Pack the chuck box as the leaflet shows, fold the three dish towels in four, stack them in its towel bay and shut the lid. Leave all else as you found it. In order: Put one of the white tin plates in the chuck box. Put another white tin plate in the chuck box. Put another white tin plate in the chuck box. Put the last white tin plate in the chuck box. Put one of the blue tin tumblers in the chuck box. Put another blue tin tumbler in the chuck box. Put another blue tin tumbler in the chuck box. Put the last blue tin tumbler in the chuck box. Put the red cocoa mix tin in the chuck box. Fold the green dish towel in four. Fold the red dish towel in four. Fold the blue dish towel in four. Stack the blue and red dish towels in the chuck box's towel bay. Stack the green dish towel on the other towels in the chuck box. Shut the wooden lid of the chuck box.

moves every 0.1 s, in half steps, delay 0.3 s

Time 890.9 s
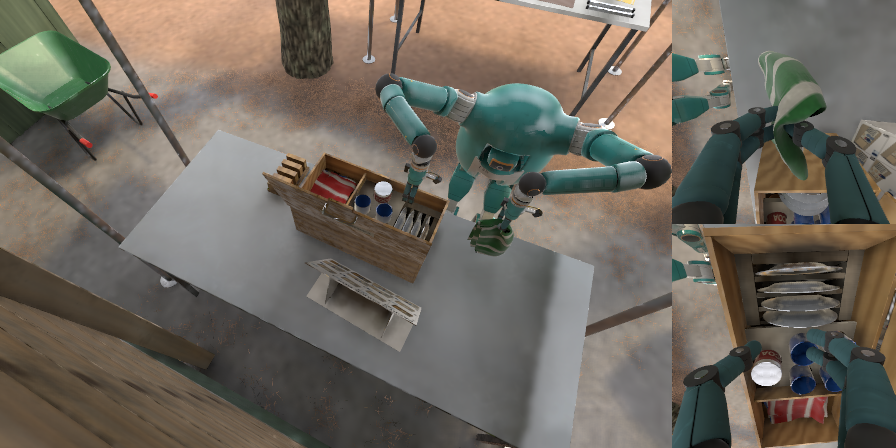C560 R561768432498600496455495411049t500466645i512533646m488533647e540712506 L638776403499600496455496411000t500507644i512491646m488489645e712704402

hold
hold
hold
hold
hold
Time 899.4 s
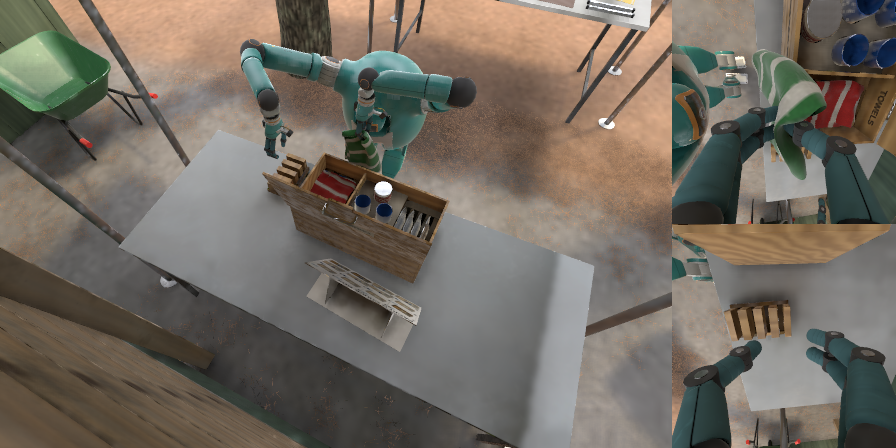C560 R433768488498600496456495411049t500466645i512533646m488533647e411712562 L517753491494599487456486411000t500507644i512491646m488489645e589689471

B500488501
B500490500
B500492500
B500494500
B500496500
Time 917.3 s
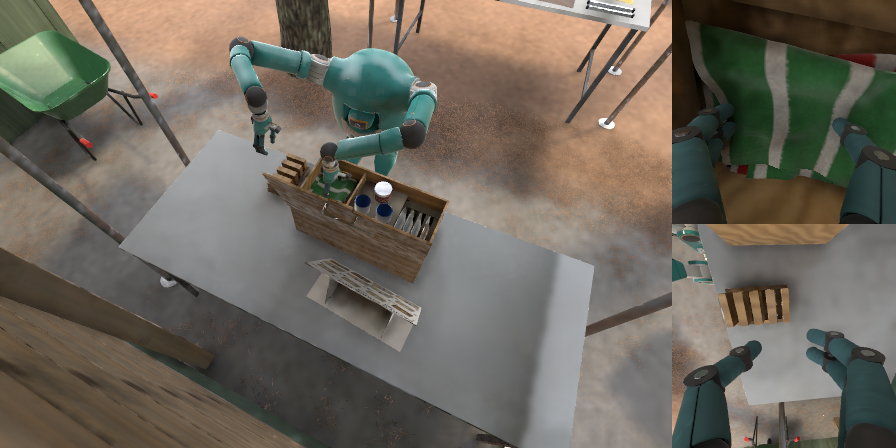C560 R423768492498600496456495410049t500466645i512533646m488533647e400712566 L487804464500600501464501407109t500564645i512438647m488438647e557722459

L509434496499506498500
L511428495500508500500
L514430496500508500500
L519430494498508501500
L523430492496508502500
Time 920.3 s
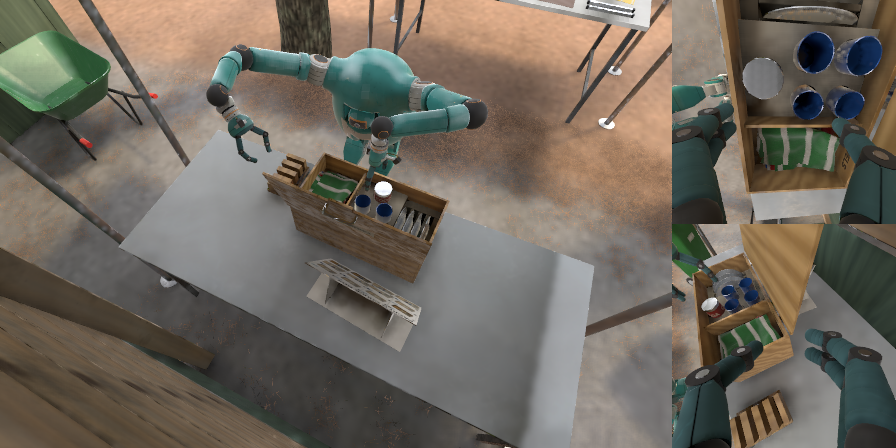C560 R426739456555563445423512437046t500468645i512531647m488531646e399717561 L530766451497600493453493412109t500564645i512437647m488437647e604708467

R494480422492508486500e511538425 L542498486
R494486415497504493500e532530412 L542498486
R495494419 L540500487499500498500
R498494451 L525498491
R499500483 L510500498
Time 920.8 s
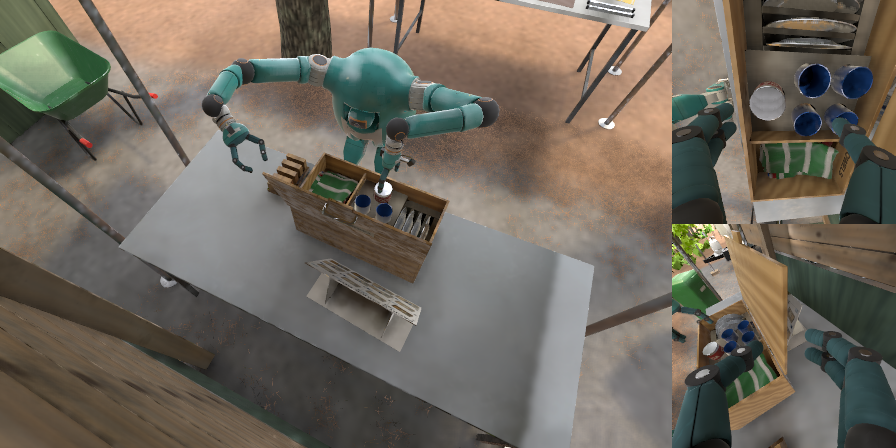C560 R426731437559546434420521443046t500468645i512531647m488531646e401724550 L541765447496600493453492412109t500564645i512437647m488437647e615710470

hold
hold
hold
hold
hold
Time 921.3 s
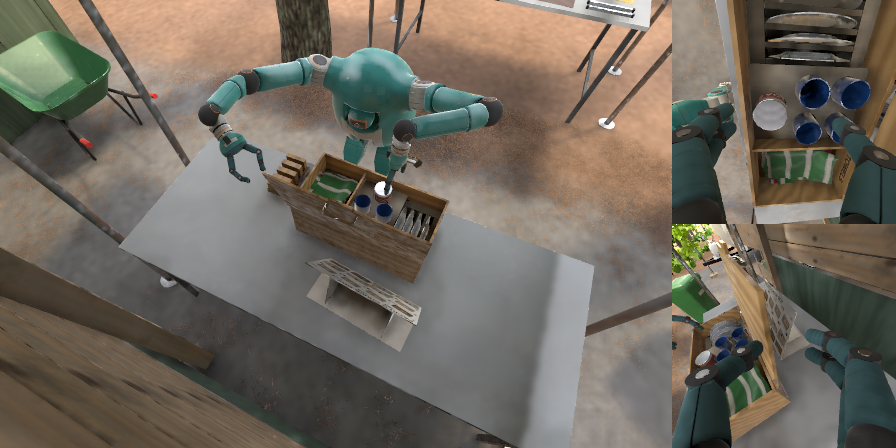C560 R425730429559546434420521443046t500468645i512531647m488531646e407726537 L546765446497600492453492412109t500564645i512437647m488437647e619711472

L499500498
hold
hold
hold
R507500497 L534500498497500497500
R515500494 L570500496493500494500
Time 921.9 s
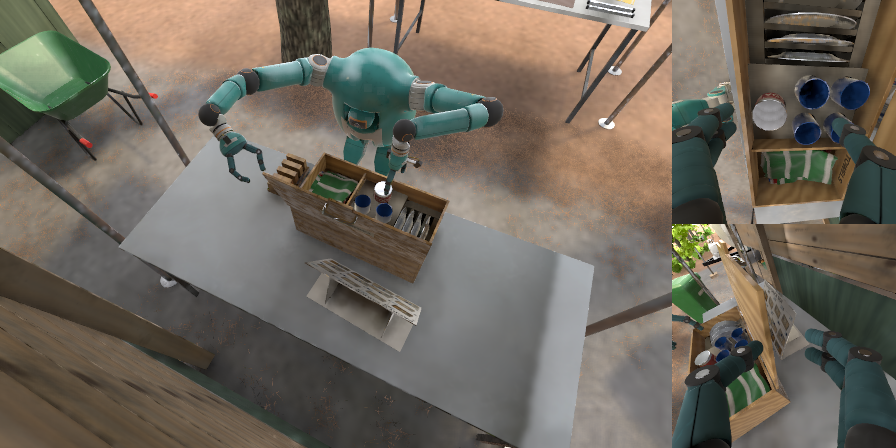C560 R425730429559546434420521443046t500468645i512531647m488531646e407726537 L546765446497600492453492412109t500564645i512437647m488437647e619711472

R518500492 L586500493491500495500
R518500492 L586502491492500492500
R516504491 L582502493492500492500
R516504491 L582500493492500492500
R518502492 L585500494492498492500
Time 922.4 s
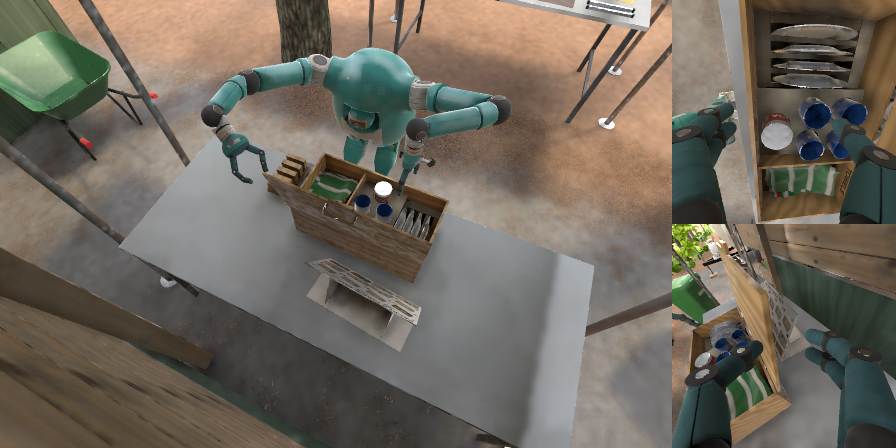C560 R428730427559546434420521443046t500468645i512531647m488531646e407726536 L560765445500599488453489412109t500564645i512437647m488437647e628714477

R518500492 L585502494492498492500
R518502492 L582502493492500491500
R517502493 L582502493492500491500
R516502491 L583506495492500491500
R517502493 L583508495492498491500e533532547
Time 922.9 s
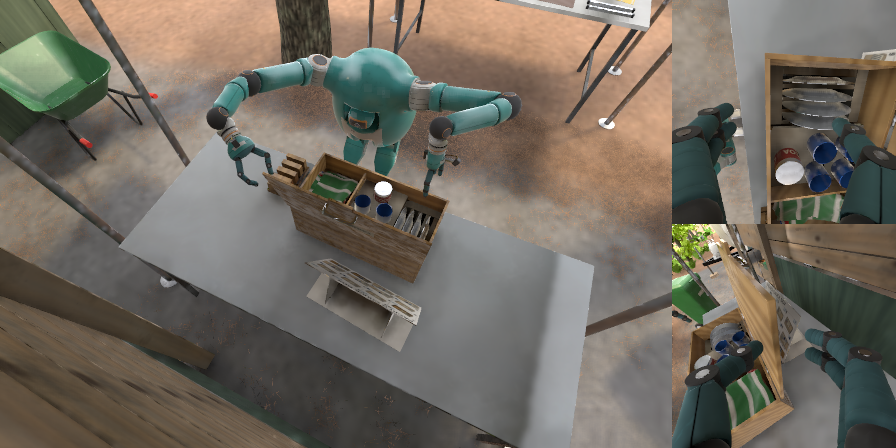C560 R433731425559546434420521443046t500468645i512531647m488531646e408726535 L583766443506598481453486413109t500564645i512437647m488437647e642721489

R518502492 L583510495491498489500e530536544
R516502491 L581512495491500489500
R516500491 L581512495491500489500
R517506493 L582514497491498489500
R517504493 L582514497491498489500
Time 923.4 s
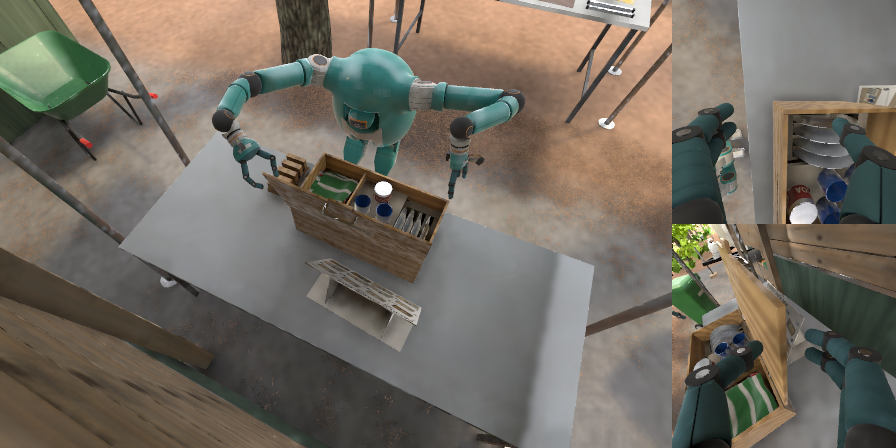C560 R438732423559546434420521443046t500468645i512531647m488531646e409726533 L605768441515595473452483414109t500564645i512437647m488437647e652729502

R517502493 L575514498491500489500
R511500495e504492498 L547508497492500492500e508518529
hold
hold
hold
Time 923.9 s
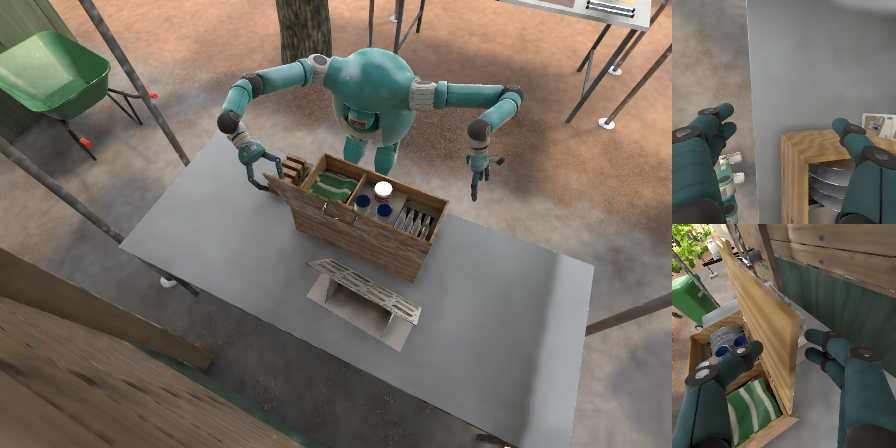C560 R442732421559546434420521443046t500468645i512531647m488531646e410726532 L626772440523591466450481415109t500564645i512437647m488437647e658736516

L500500500
hold
R504498509494496501500t500508500i500495500m500492500
R513496525484492503500t500510500m500490500
R517494539476488506500t500505500i500495500m500495500
R521492543475486507500t500504500i500495500m500495500
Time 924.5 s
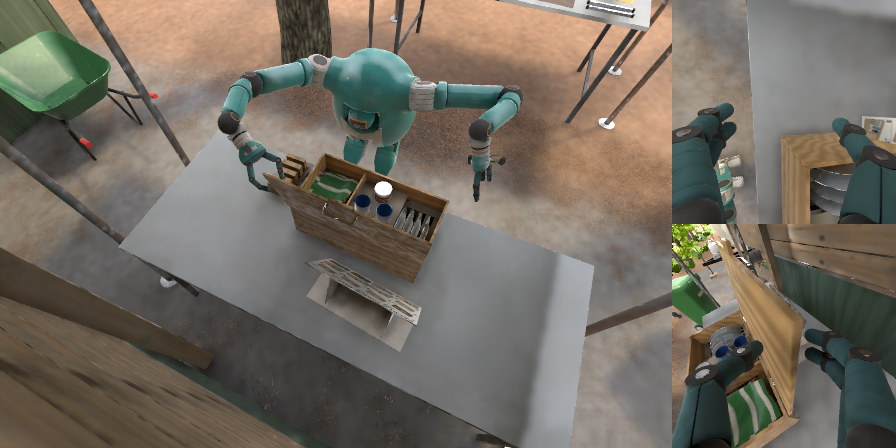C560 R442732421559546434420521443046t500468645i512531647m488531646e411725532 L627772440524591465450480415109t500564645i512437647m488437647e658737517

R524494546476486506500t500501500i500498499m500496499
R525494548476486506500t500506498i500493498m500491498
R525498548475484509500t500511496i500488496m500487496
R527500547475484509500t500515495i500485496m500484495e479516537
R526502545477484508500t500511496e481520537
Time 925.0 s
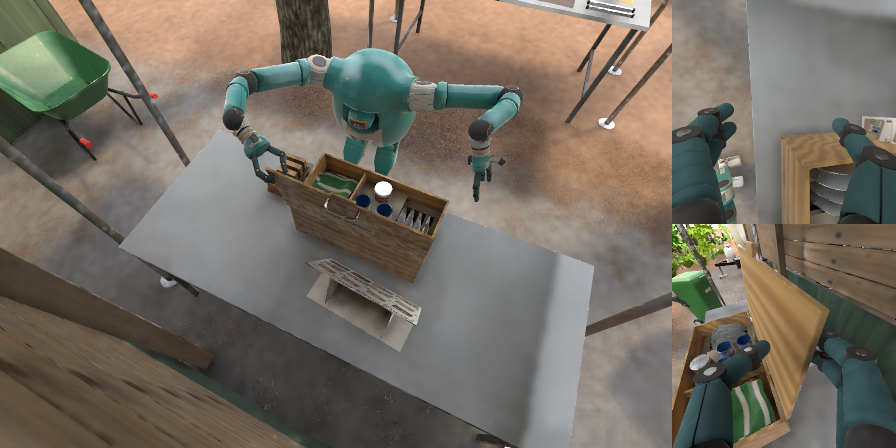C560 R446731429564536432426505433035t500476645i512529648m488529648e403730542 L627772440524591465450480415109t500564645i512437647m488437647e658737517

R526506545478484510500t500508498i500489498m500488497e483530527
R525508543478484510500t500488505i500502502m500502502e485536522
R525510543478484510500i500504503m500504503
R525514543479484511500i500506503m500506503
R525516542479484511500t500495501e490536522
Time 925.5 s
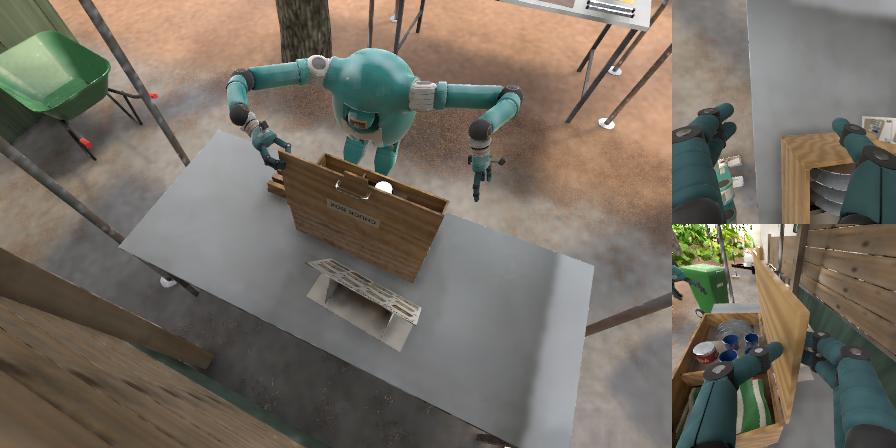C560 R452731441570526433435483426009t500491640i512517644m488517644e397736551 L627772440524591465450480415109t500564645i512437647m488437647e658737517

R525518542479484511500e492540517
R522518541481484512500i500496499m500498500
R521520539481484512500m500497499
R520522537481484512500i500494498m500496499
R517518530485488511500i500494498
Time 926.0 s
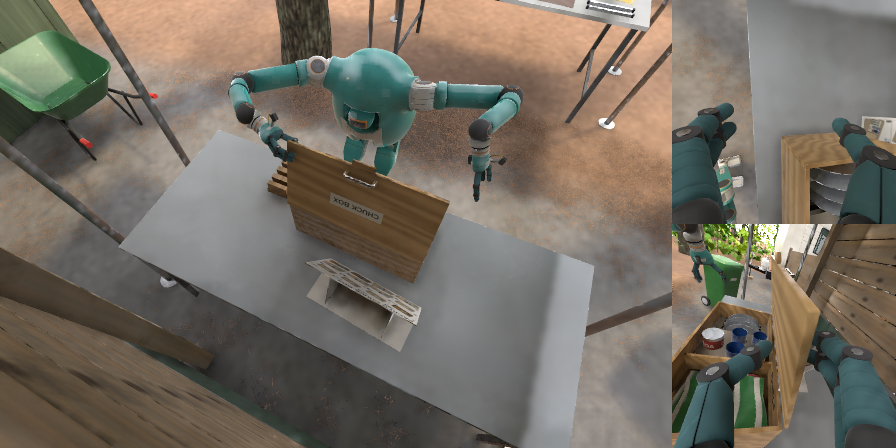C560 R458734453576520439448462423030t500478645i512526648m488525648e394745557 L627772440524591465450480415109t500564645i512437647m488437647e658737517

Ri500494498m500496499
R502502504498498501500i500494498m500497499
hold
Rm500498499
R502502506499498503500i500495499
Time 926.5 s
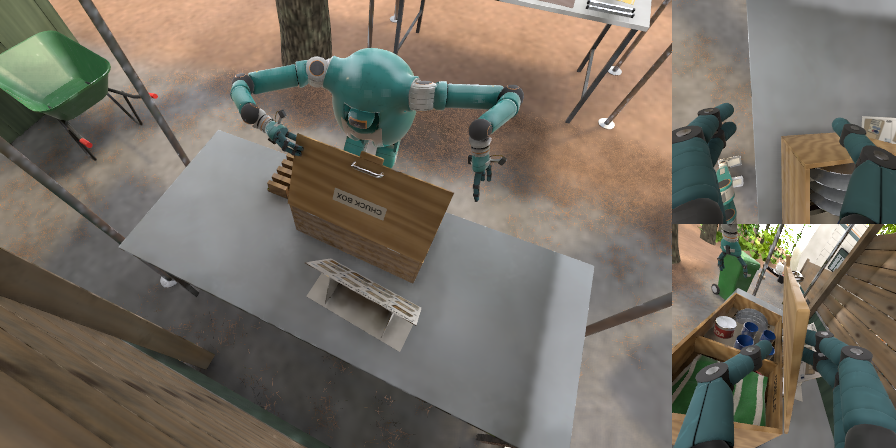C560 R463738461581519444461447425027t500478645i512523647m488522647e393749561 L627772440524591465450480415109t500564645i512437647m488437647e658737517

R508514518491492508500
R515524530484488513500
R518530536482486514500m500500499
R518530536481484517500m500501500
R519532533481484517500
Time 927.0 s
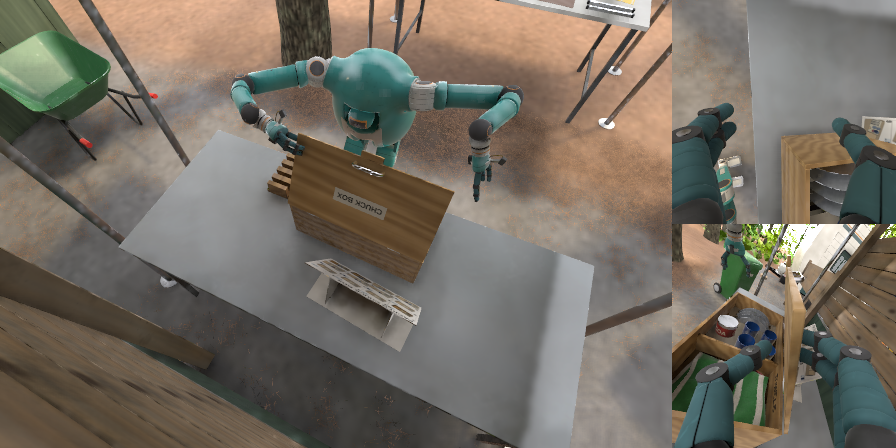C560 R464739463582520446465444425025t500478645i512521646m488520646e393751562 L627772440524591465450480415109t500564645i512437647m488437647e658737517

R518534531483486516500i500498499m500501501e497510514
R515536530484488518500e497506514
R515538529484488518500i500499500e497508514
R514538527484486518500
R513540525485486520500i500500501
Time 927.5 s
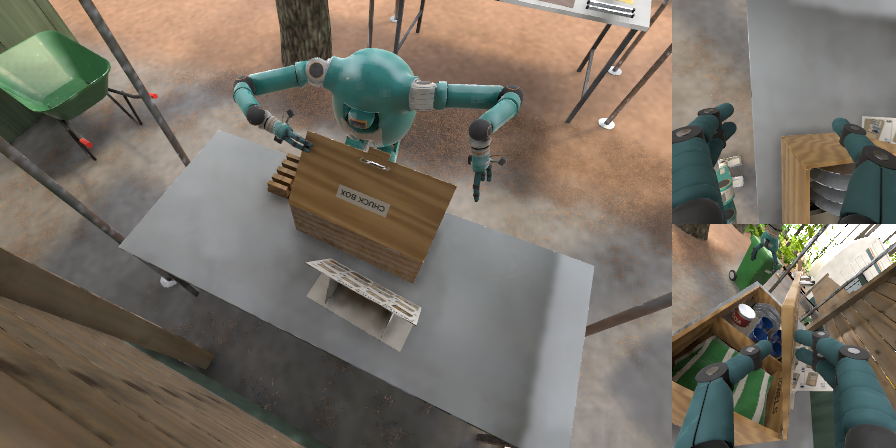C560 R468748472585523454484428433024t500478645i512519646m488520646e392755566 L627772440524591465450480415109t500564645i512437647m488437647e658737517

R512540523485488520500i500501500
R512542523485490520500i500502500
R511542521485490522500i500502500
R510544518485490522500
R509544516485490522500
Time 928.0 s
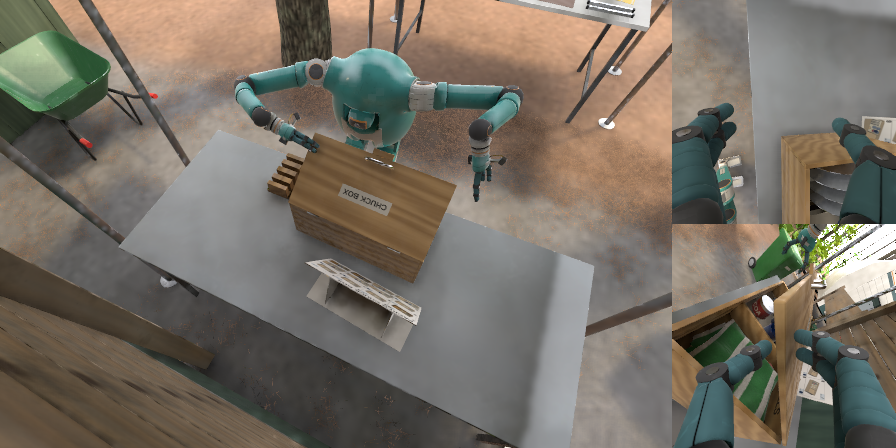C560 R472759479586532460504417444025t500478645i512519646m488521647e392758569 L627772440524591465450480415109t500564645i512437647m488437647e658737517

R508540514488492518500e499496507
R503522507494496511500
hold
R500500500
hold
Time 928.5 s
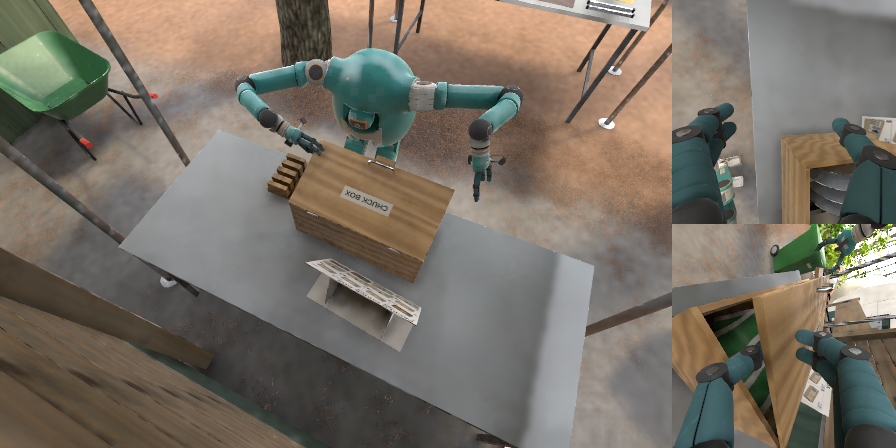C560 R475771485582542462525413457026t500477646i512521646m488521647e391759571 L627772440524591465450480415109t500564645i512437647m488437647e658737517

R501504502t500501500
R502514504496498506500
R502526506492496512500
R503530507493494514500
R503528507493496514500
R502522506494496511500
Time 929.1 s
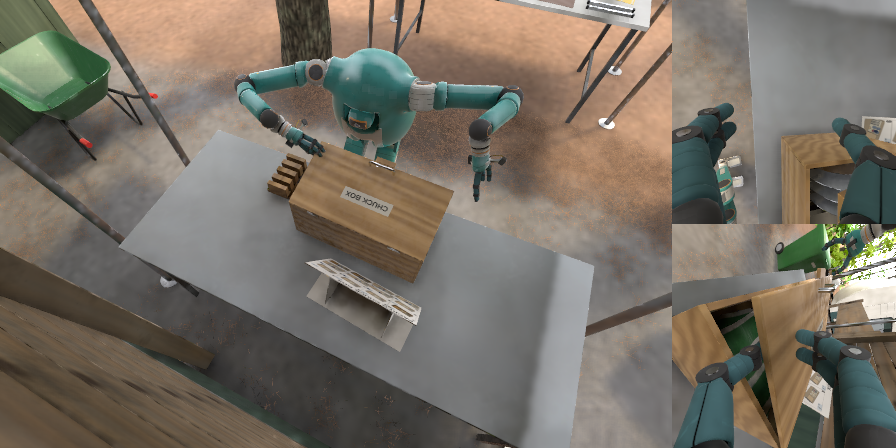C560 R475773485581544462528413459026t500478646i512521646m488521647e391758572 L627772440524591465450480415109t500564645i512437647m488437647e658737517

R500518504495498509500
R500516504494498507500
R499514503496498506500
R497512503498498505500
R497508503498500505500
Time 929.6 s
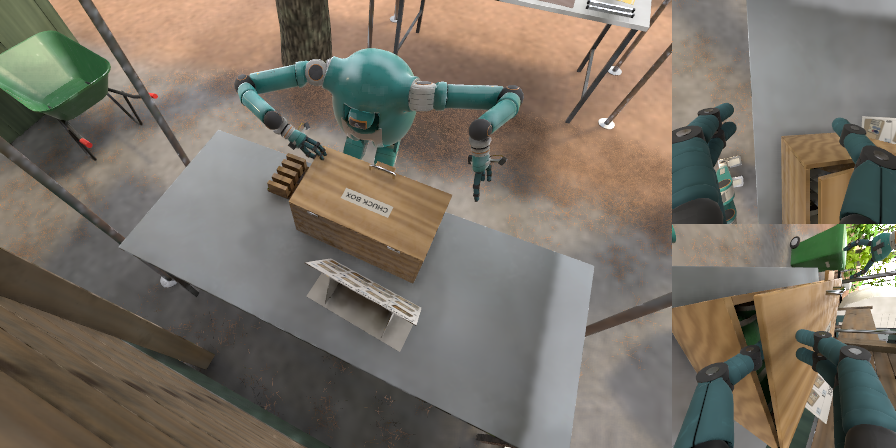C560 R476780487577551462539415466026t500478646i512521646m488521647e391759572 L627772440524591465450480415109t500564645i512437647m488437647e658737517

hold
hold
hold
hold
Rt500500499
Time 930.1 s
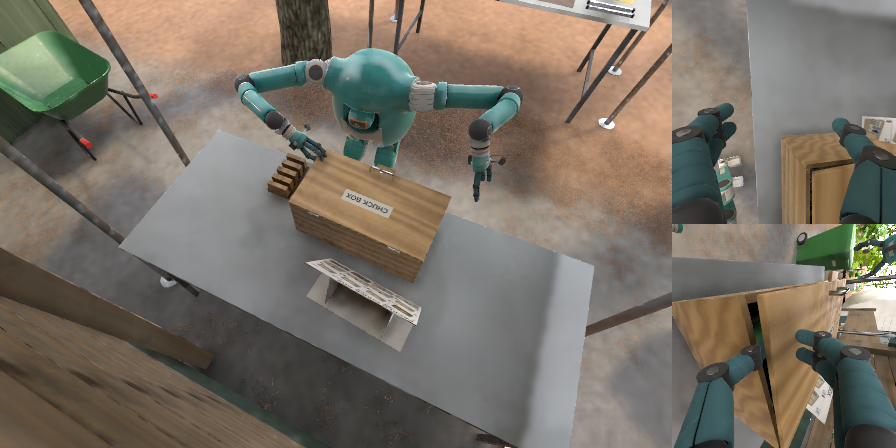C560 R475782488575553461543415469025t500478646i512521646m488521647e391759573 L627772440524591465450480415109t500564645i512437647m488437647e658737517

R498500501
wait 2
R494500502
R491498504
R491498504t500500501
R493500503
R493500503
R493500503
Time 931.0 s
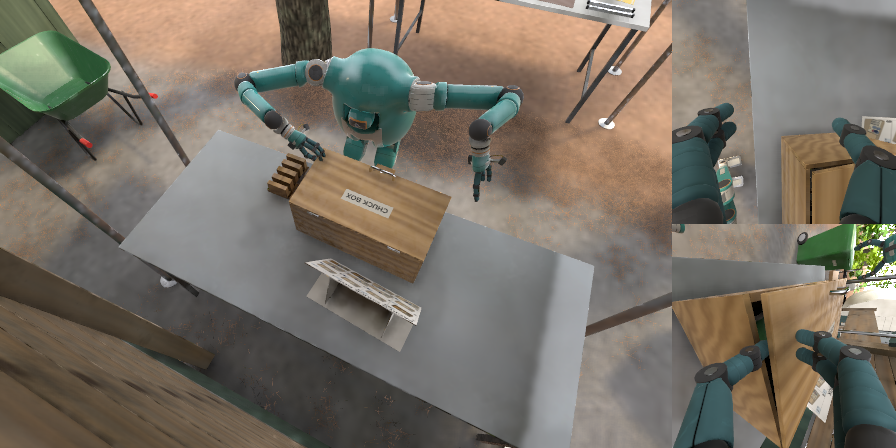C560 R474782488575553461543416469026t500478645i512521646m488521647e391758574 L627772440524591465450480415109t500564645i512437647m488437647e658737517

R493500503
R495502504
R495502504
R495502504
R494502502498500501500
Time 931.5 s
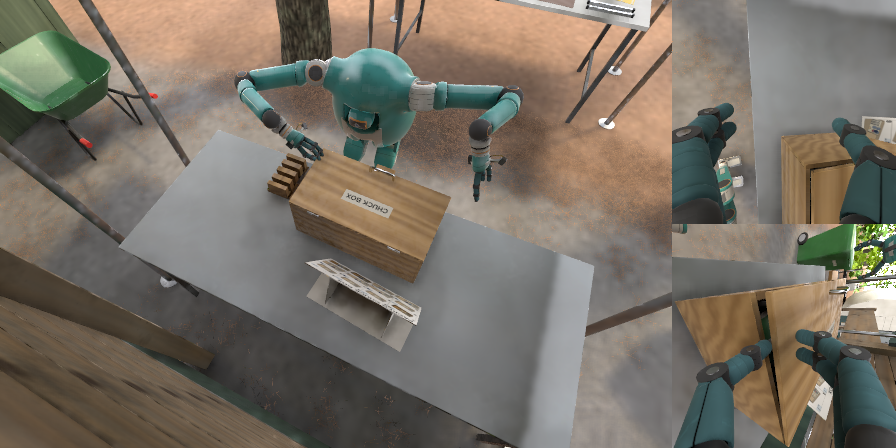C560 R472782489575553461543416468026t500478646i512521646m488521647e391758576 L627772440524591465450480415109t500564645i512437647m488437647e658737517

R494502502
R495502504
R495502504
R489502505498498501500
R483502507
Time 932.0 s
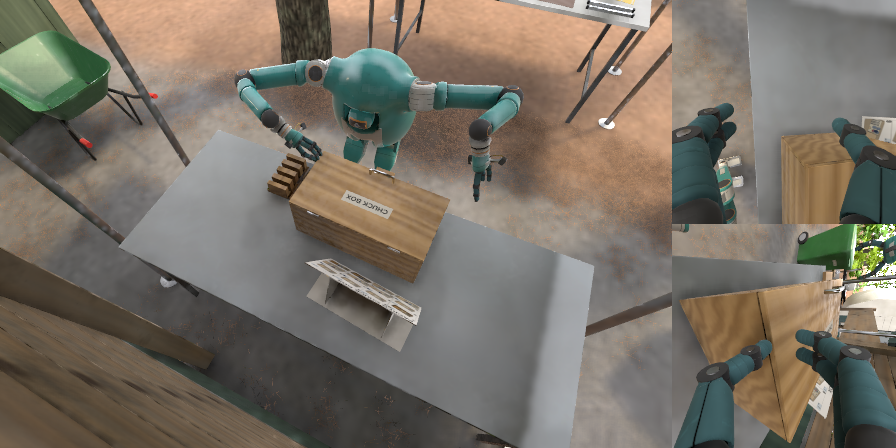C560 R471783490575553461544415469026t500478646i512521646m488521647e391757578 L627772440524591465450480415109t500564645i512437647m488437647e658737517

R482500510500500500500
R484500509
R490500507
hold
hold
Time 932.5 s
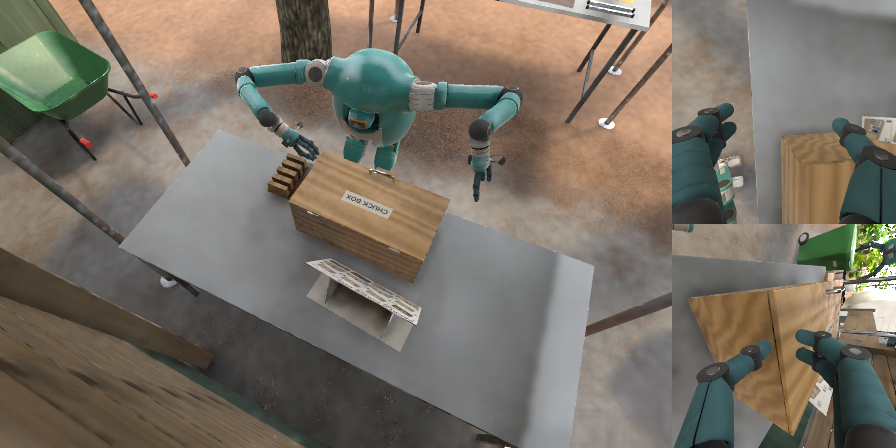C560 R467783492575553461544415470026t500478646i512521646m488521647e391756582 L627772440524591465450480415109t500564645i512437647m488437647e658737517

hold
R485488506t500492500i500508500m500508500e500480511
R473474514t500483500i500517500m500517500
R468468516t500476500i500524500m500524500
R468468516t500473500i500527500m500527500
R466468517t500476500i500528500m500528500
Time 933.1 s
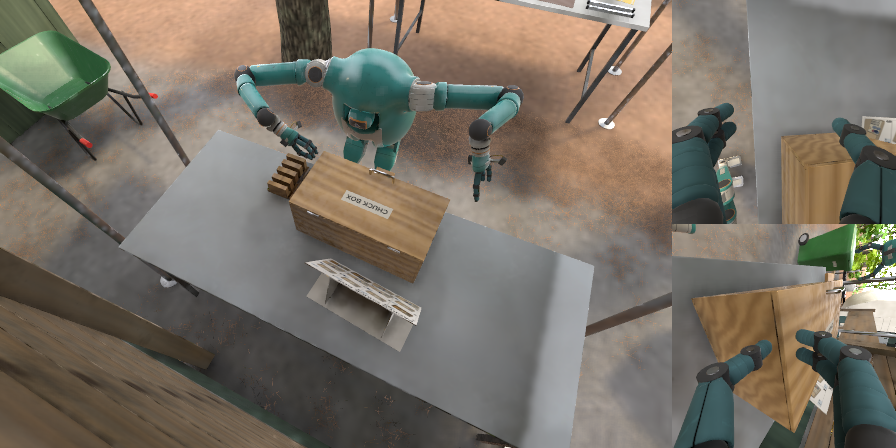C560 R465782493575553461544415470028t500477646i512522646m488522647e391754584 L627772440524591465450480415109t500564645i512437647m488437647e658737517

R466470517t500481499m500520499
R468470516t500487499i500512499m500512499
R467468514
R468468516t500497500i500502500e505490522
R468468516e503504518
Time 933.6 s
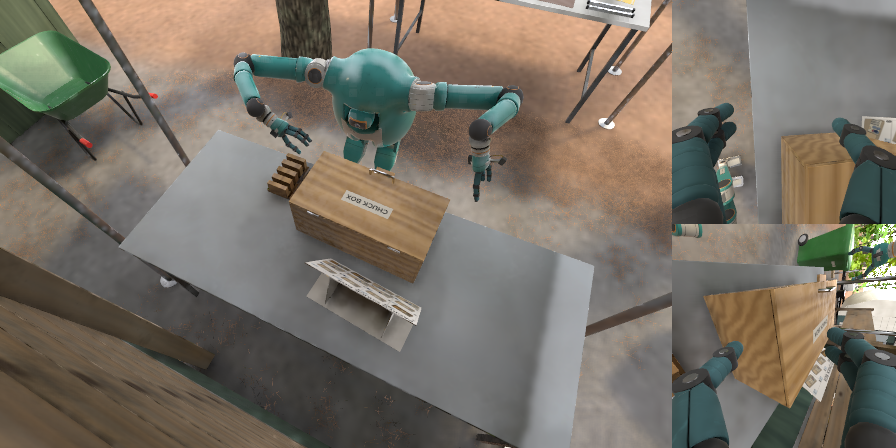C560 R456774497575553460544415470099t500442646i512558647m488558647e392746592 L627772440524591465450480415109t500564645i512437647m488437647e658738517

R468470516e503508516
R471474515t500501500e501514513
R482480510
hold
hold
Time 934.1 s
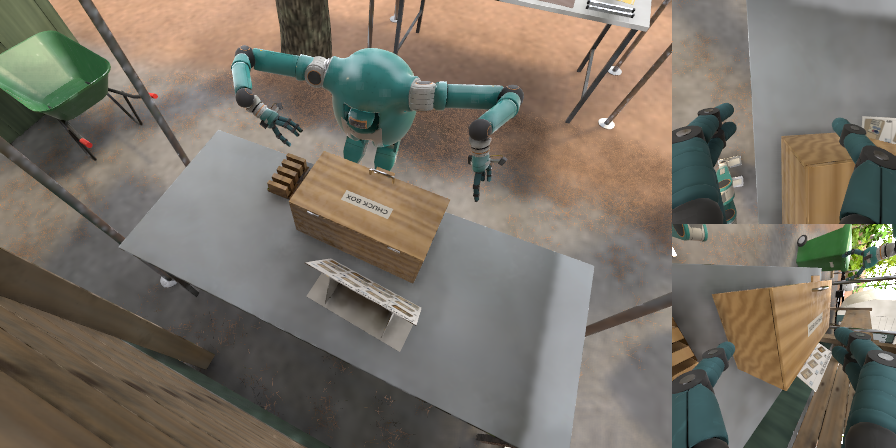C560 R447765502575553460544415470110t500435646i512563647m488563647e393743598 L627772440524591465450480415109t500564645i512437647m488437647e658737517

hold
hold
hold
hold
hold
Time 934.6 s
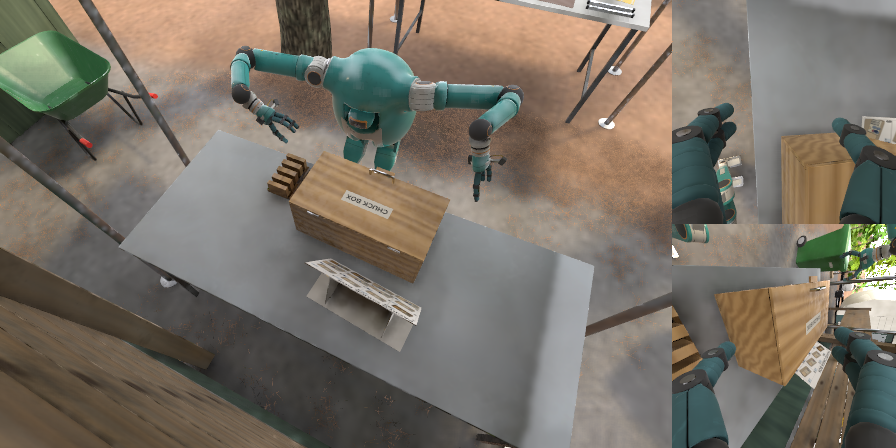C560 R445763503575553461544415470109t500436646i512563647m488563647e393744599 L627772440524591465450480415109t500564645i512437647m488437647e658737517

hold
hold
hold
hold
hold
